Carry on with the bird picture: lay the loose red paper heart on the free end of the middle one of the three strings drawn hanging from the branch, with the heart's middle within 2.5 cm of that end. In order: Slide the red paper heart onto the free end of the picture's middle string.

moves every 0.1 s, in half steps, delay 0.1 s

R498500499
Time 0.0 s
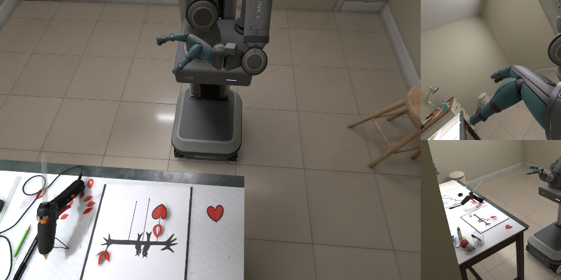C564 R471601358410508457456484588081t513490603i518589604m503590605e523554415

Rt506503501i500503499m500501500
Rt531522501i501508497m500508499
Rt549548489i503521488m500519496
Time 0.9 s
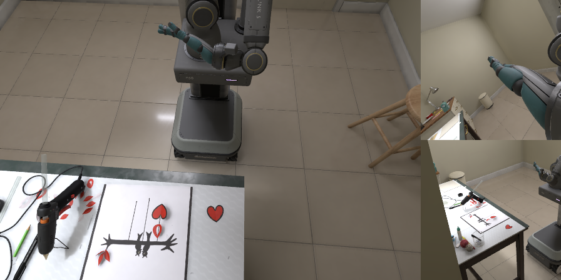C564 R472601358410508457456484588024t550586562i522618584m503626588e523554415

R504504489501498498500t496501501m500502498
R514514471502494496500t498500501i500502497
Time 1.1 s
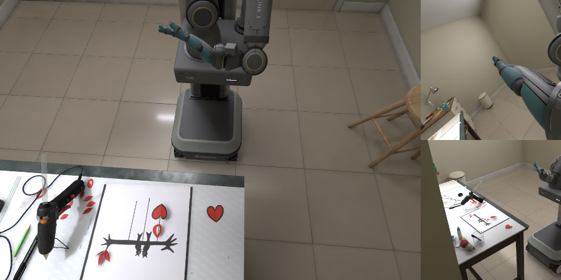C564 R472601358410508457456484588024t548587562i523619584m503629586e523554415

R529526443503490495500t499500500m500501498
R542540418506484494500m500502497
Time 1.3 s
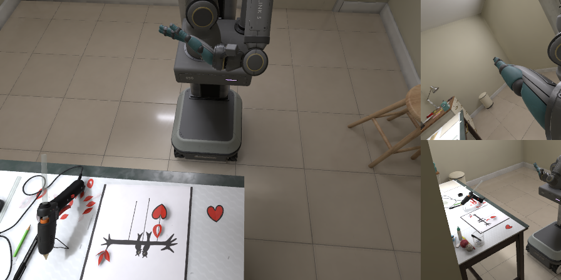C564 R474603354411510455454484587023t546587563i522618584m503627588e526556413

R554550402507480492500m500502497
R558556393507478490500e555558450
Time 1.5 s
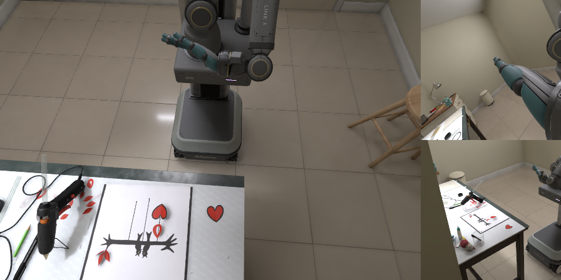C564 R478606346414512451449484585023t546587563i522618584m503627588e531560409

R561558392508476489500e547558451
R561556392508476489500e538556450
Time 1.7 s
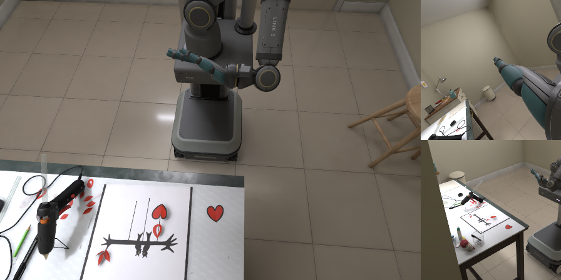C564 R482610339416514447445484582023t546587563i522618584m503626589e535565405

R560556394508474489500e529552452
R560556394509474487500e522552451
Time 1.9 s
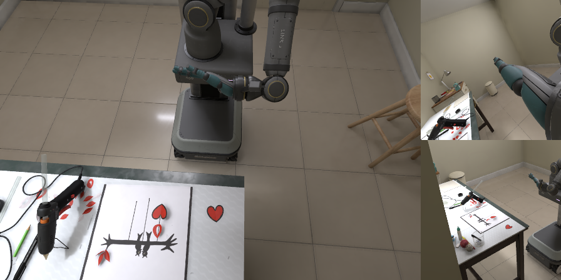C564 R487615330420518442440483578023t546587563i522618584m503626589e538570400

R559558396509472487500
R559558396509470487500
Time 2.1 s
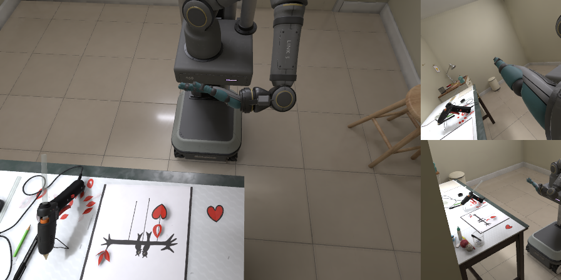C564 R492620321425522437434484573023t546587563i522618584m503626589e539574396

R558558397509468487500
R559558400509468487500
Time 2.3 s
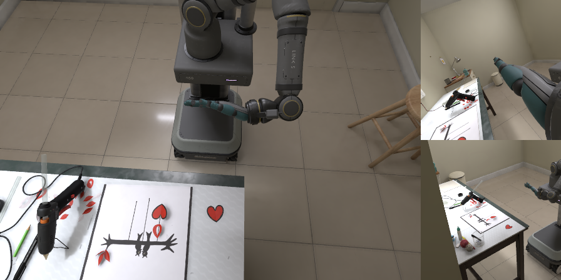C564 R499626311433528431426484565023t546587563i522618584m503626589e540578392

R558556402510468485500
R559558405510466485500
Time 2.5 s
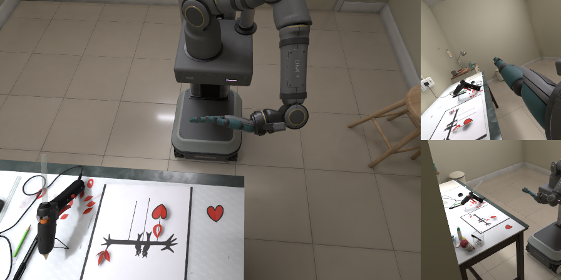C564 R504631302440532426420485558023t546587563i522618584m503626589e540582388

R556558405511464483500
R556560410510462482500
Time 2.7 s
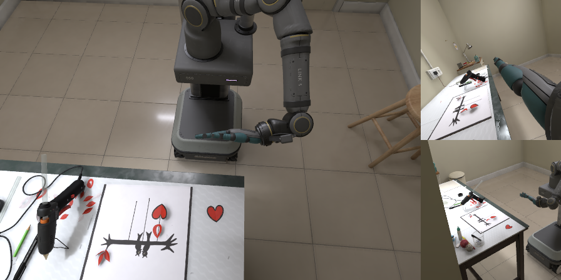C564 R509637294449537422414487550023t546587563i522619584m503626589e540586384

R554558413511460481500
R550558420512458482500e493528476
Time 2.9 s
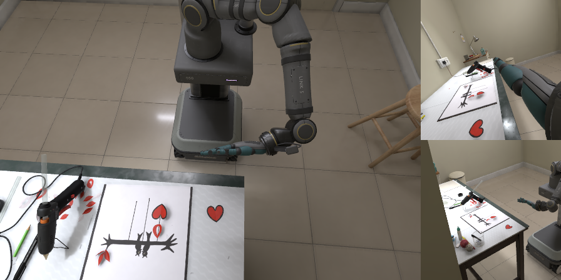C564 R514642287459542419409490540023t546587563i522619584m503626589e539589381

R545554429512456482500e491516479
R540554440513456480500e484502480
